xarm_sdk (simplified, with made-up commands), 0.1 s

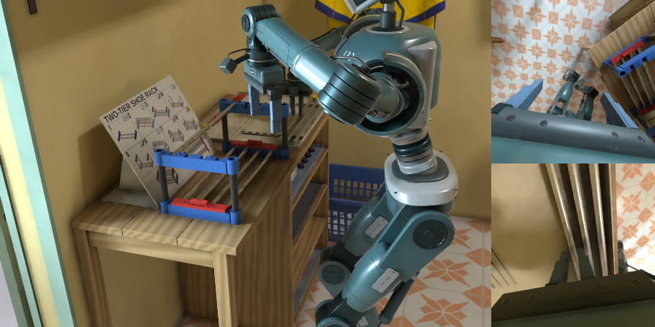R 298 -622 39, 0 0 -100, -98 21 -1, 19. L 300 279 352, -1 0 -100, 48 -88 0, 110. Base. Camera 146 1434 784, 16 -89 -42, -99 -15 -5
right.set_servo_cartesian([298.2, -622.1, 39.4, -179.7, -0.1, -102.0])
right.set_gripper_position(144)
left.set_servo_cartesian([299.7, 279.4, 352.2, -179.9, 0.4, 28.5])
left.set_gripper_position(850)
base.move(0.0, 0.0, 0.0)

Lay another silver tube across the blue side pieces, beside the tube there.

right.set_servo_cartesian([298.2, -622.1, 25.3, -179.7, -0.1, -102.0])
left.set_servo_cartesian([299.6, 279.5, 352.2, -179.9, 0.4, 28.5])
